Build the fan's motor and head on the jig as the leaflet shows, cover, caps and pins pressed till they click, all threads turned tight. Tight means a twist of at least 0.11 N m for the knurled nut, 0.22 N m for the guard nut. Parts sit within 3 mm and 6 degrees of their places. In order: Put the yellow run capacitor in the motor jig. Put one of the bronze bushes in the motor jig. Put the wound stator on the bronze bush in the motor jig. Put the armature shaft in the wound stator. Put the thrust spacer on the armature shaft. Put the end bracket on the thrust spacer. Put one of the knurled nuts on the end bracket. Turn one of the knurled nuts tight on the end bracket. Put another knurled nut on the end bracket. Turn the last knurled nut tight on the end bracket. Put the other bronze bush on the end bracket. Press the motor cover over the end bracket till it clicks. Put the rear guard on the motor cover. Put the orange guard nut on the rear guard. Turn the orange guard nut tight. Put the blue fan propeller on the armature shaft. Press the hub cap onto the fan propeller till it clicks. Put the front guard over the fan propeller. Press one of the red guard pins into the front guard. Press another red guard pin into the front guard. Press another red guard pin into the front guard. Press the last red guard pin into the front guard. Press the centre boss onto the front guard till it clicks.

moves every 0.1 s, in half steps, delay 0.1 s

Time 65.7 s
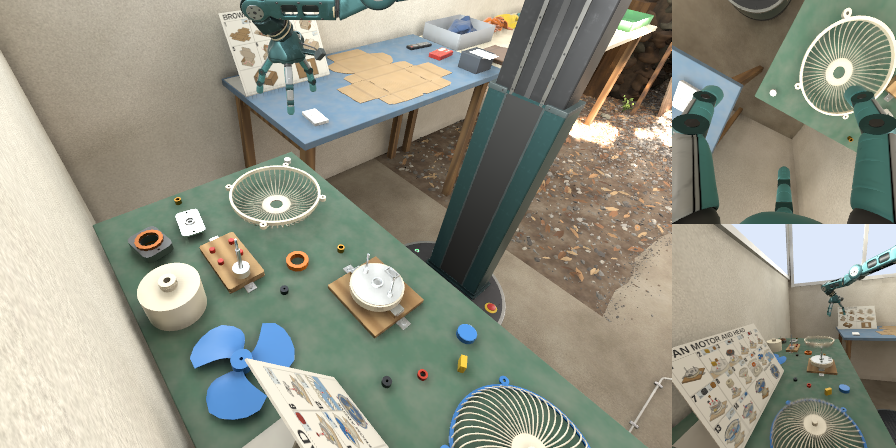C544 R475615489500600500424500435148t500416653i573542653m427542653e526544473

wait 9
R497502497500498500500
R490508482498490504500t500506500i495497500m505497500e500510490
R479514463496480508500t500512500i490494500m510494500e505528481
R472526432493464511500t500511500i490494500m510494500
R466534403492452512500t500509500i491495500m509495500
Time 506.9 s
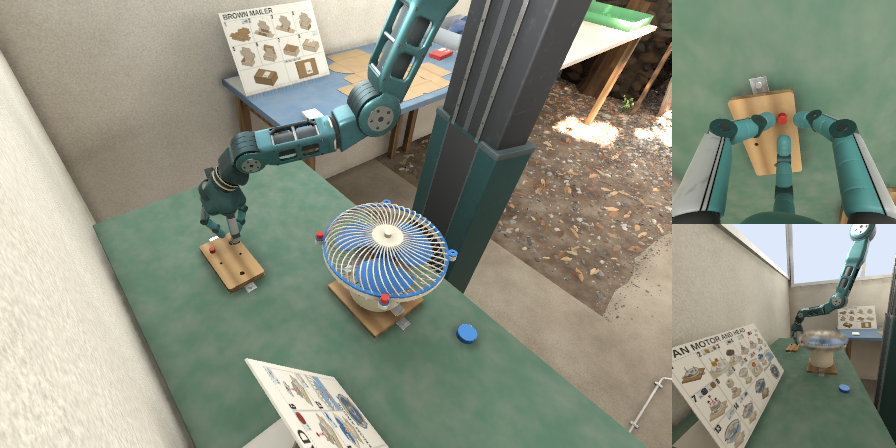C544 R447665406500600500600500501026t500479653i519511652m482510653e525589423

hold
hold
R499506498
R499512498
R499520498
R499526498
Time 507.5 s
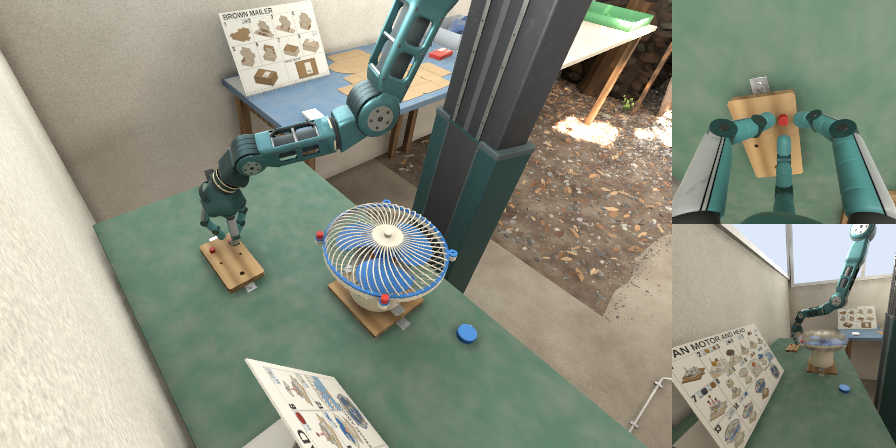C544 R447667405500600501600500501026t500479653i519511652m482510653e524588422

R497518500
R498508501
hold
Rm499500500
Rt500503500i498499500m502499500
Rt500505500i496498500m504498500
Rt500505500
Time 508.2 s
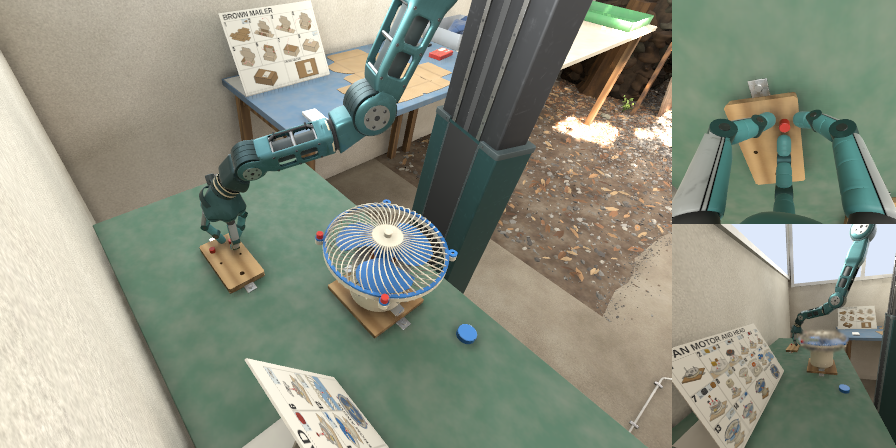C544 R446669405500600500600500501024t500480653i518510652m482510652e523588422

R503502500t500505500i496497500m504497500
Rt500505500i496497500m504497500
Rt500505500i496497500m504497500
Rt500505500i495497500m504497500
Rt500501499i498499499m502499499
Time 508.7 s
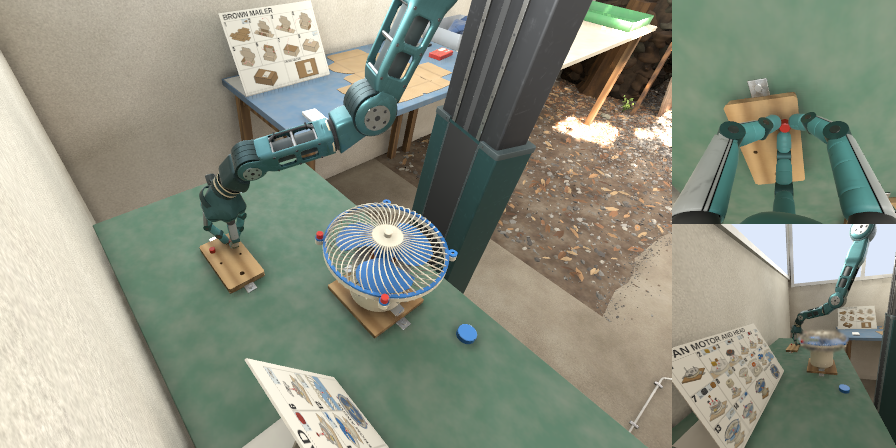C544 R446669405500600500600500501011t500487653i513508653m488507653e523588422

Rt500504497i494497496m506497496
Rt500508496i490494494m510494494
Rt500508496
hold
hold
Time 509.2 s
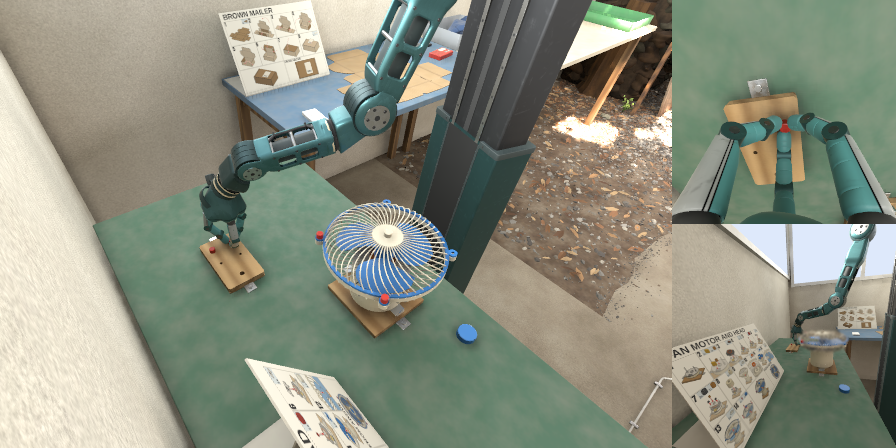C544 R446669405500600501600500501009t500488652i512507652m489506652e523588422

R501496502t500511494i487492492m513492492
R500490500t500512494i485491491m515491491
R500480500
R504470499t500512494
R520464493498496501500
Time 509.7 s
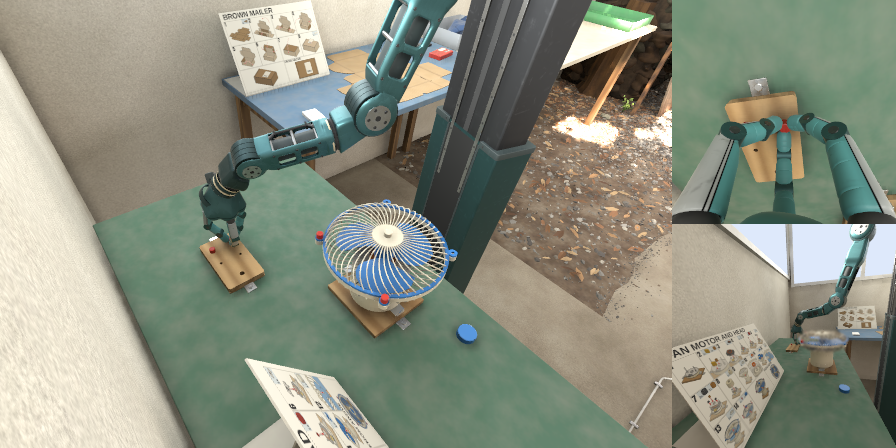C544 R447667405500600501600500501008t500489652i512507652m489506652e525589422

R541460487498492501500
R566450479500488500500
R585438474500484497500
R595430470499482498500
R599428469500480500500
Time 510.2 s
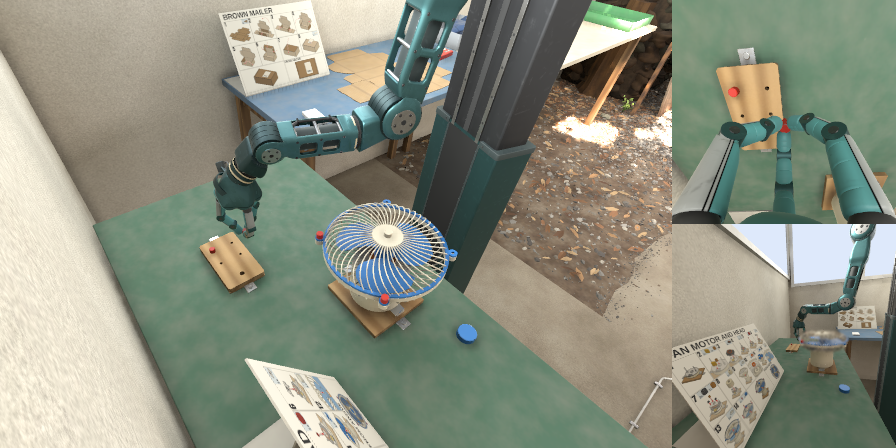C544 R462654401500600500599500511008t500489652i512507652m489506652e543592427

R598428468500482500500
R597428469500482497500
R597426469500482497500
R598426468500480497500
R601430468499480498500
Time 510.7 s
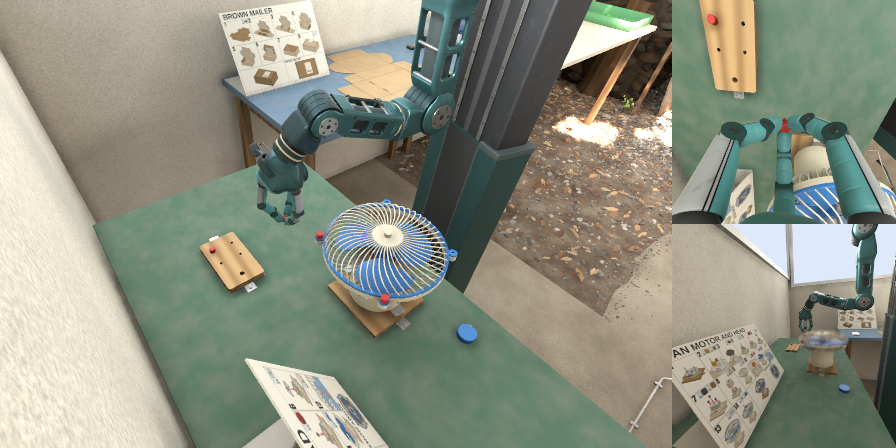C544 R487635393499600500596501527008t500489652i512507652m489506652e558592436

R604436468499480498500
R607444466500480497500
R610452463500480497500
R616464461500478497500
R619474461500478497500
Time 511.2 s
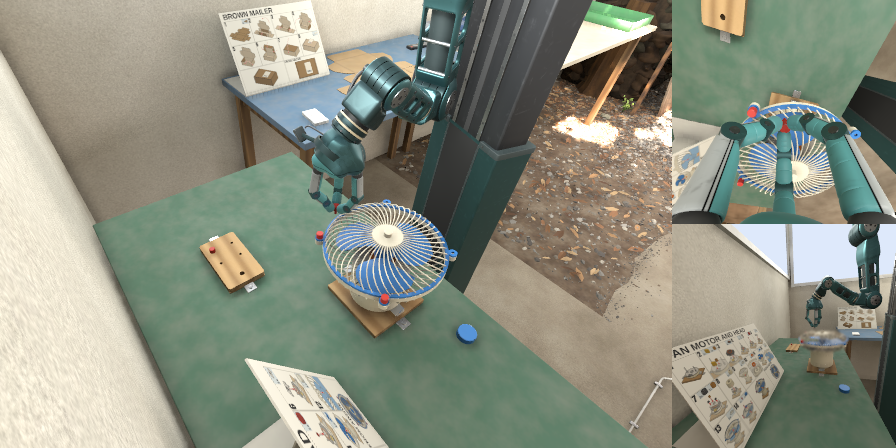C544 R514620385499600500590501544008t500489652i512507652m489506652e556590447

R619482461500478497500
R620488460499478498500
R622500459499478498500
R622514459500478497500
R616526461500478497500
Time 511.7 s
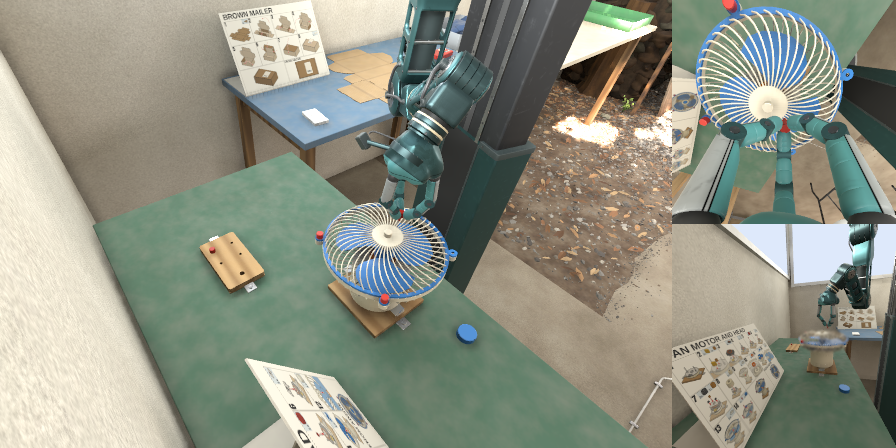C544 R545617376499600500579501561008t500489652i512507652m489506652e546591441

R607532466500480497500
R582532473500484497500
R554528481499490498500
R527516488
hold
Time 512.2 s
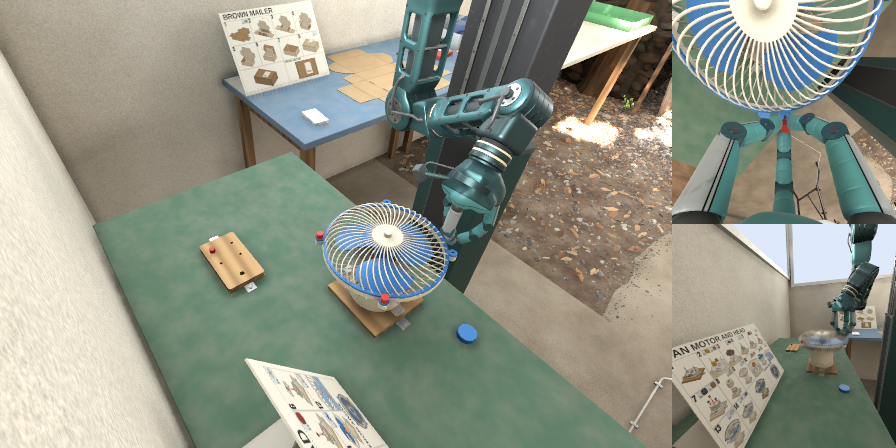C544 R566624369499600500570500572008t500489652i512507652m489506652e547592433

hold
R500500500
hold
hold
R500502503
R500506503
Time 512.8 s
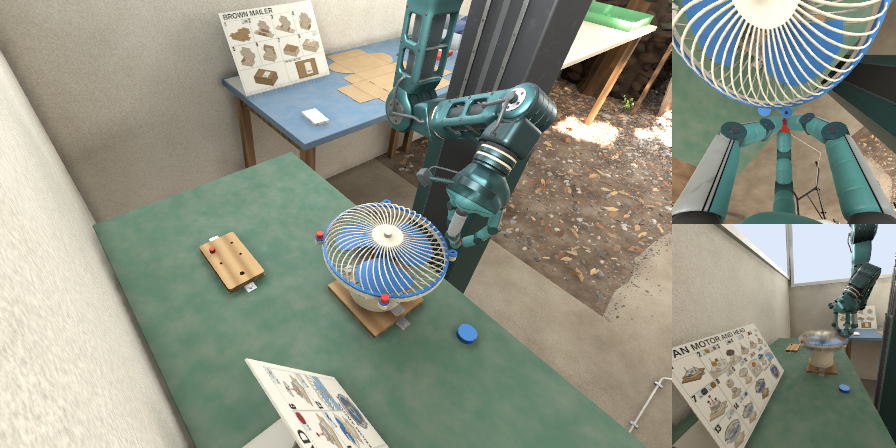C544 R566624369500600500570500571008t500489652i512507652m489506652e547592433

R500508503
R498510501
R500510500
R500510500
R500510500
